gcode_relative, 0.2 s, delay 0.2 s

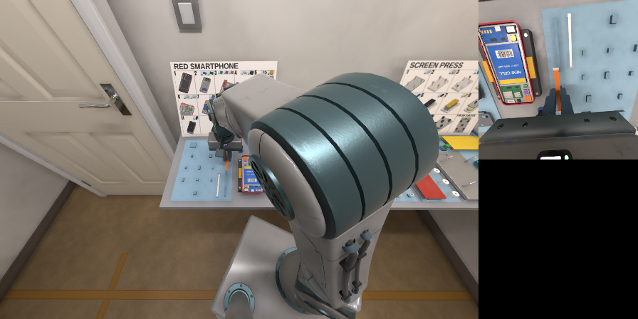R 293 381 50, 0 0 -100, -44 90 0, 8. Base. Head 26 55. Camera -12 182 553, 52 25 -82, 44 -90 0

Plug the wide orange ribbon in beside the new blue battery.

G91 G1 X-2.8 Y-35.5 Z-0.2 A0.0 B0.0 C0.0 S7.5
